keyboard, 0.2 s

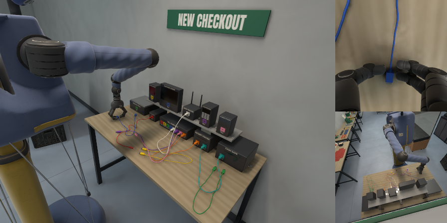R -390 777 1372, 0 100 1, -82 0 -57, 23, tips 0 -24 158, 15 21 160, -15 22 160. Base. Camera 787, 3 45 89, 100 -6 0

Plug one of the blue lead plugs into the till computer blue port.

> f6 x3 thumb 0 1 0 middle 0 -1 0
